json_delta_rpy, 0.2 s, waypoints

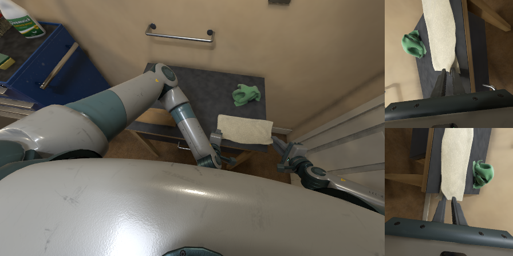R 413 -363 788, 76 17 -63, 64 0 77, 16. L 408 -81 788, 75 -17 -64, -65 1 -76, 16. Base. Camera 113 6 1471, 41 7 -91, 15 -99 0

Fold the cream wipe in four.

{"right": {"position": {"x": -0.2, "y": 0.1, "z": 3.9}, "rotation": {"roll": 0.0, "pitch": -0.1, "yaw": 0.0}}, "left": {"position": {"x": -0.3, "y": 0.0, "z": 3.1}, "rotation": {"roll": 0.0, "pitch": -0.1, "yaw": 0.0}}, "base": {"forward": -0.2, "left": 0.0, "turn_left": 0.0}}
